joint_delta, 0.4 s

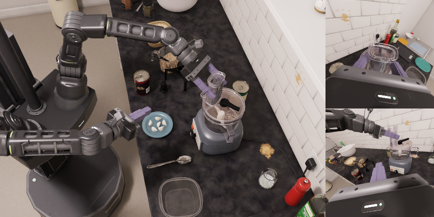R joints 26 27 56 95 26 43 104, 534 99 311, 15 92 -37, 98 -18 -3, 0. L joints 123 -32 92 90 66 37 115, 698 326 311, 85 -5 -52, -6 -100 -1, 68. Torso joints 555. Camera 978 -461 1325, -32 48 -81, 84 54 -1

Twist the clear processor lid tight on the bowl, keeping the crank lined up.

R501498501501501500500501 L477508481512493500498532
